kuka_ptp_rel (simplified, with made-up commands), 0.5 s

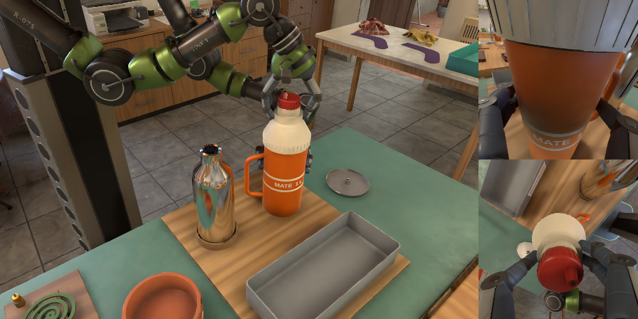R joints -37 39 82 -8 -81 -170, 612 154 1155, 0 0 -100, -91 -42 0, 56, tips 0 -36 145, 12 37 147, -12 37 146. L joints 19 19 57 75 -112 -12, 607 156 1003, 55 -81 -19, -83 -56 0, 96, tips 0 55 145, 12 -58 146, -12 -58 146. Torso joints 764. Base. Camera 936 -453 1520, -49 64 -59, 80 60 -1

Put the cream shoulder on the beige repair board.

R: PTP_REL {A1 -0.35, A2 1.78, A3 1.01, A4 -2.05, A5 -3.23, A6 2.34}
R: GRIP(41.1)
L: GRIP(80.9)
